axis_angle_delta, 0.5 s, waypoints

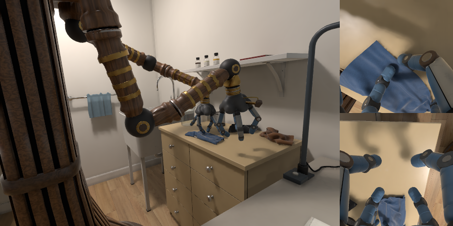R 625 -288 250, 20 0 -98, -69 71 -14, 80, tips 0 -50 179, 49 0 179, 0 49 178, -49 0 178. L 719 42 165, 0 0 -100, 100 4 0, 15, tips 0 17 179, 145 0 159, 0 -17 179, -137 0 165. Base. Camera 0 -781 494, 48 86 -18, 86 -50 -7

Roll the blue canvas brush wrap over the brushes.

right position: 0.0 0.0 0.0; gripper: 8.0; thumb: 0.0 0.0 0.0; index: 0.0 0.0 0.0; middle: 0.0 0.0 0.0; ring: 0.0 0.0 0.0
left position: 0.2 0.0 0.1; rotation: 0.44 -0.88 0.16 0.1; gripper: 2.9; thumb: 0.0 0.9 0.1; index: 0.2 0.0 -0.1; middle: 0.1 -1.0 0.1; ring: -0.6 0.0 -0.5
base: 0.0 0.0 0.0
